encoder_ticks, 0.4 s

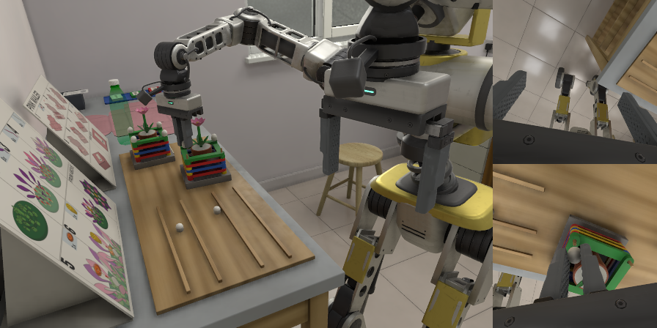R joints -20 112 18 102 -70 83 4, 387 -426 1025, 0 0 -100, 24 -97 0, 15. L joints 130 30 -109 87 -57 95 -128, 447 140 1153, 0 0 -100, 0 -100 0, 110. Torso joints 405. Base. Camera 770 339 1355, -54 -72 -43, -78 62 -7
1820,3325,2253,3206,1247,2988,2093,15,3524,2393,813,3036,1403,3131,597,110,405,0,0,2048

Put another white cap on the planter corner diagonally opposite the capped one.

1790,3315,2239,3218,1225,2946,2100,0,3524,2393,813,3036,1403,3131,597,110,405,0,0,2048
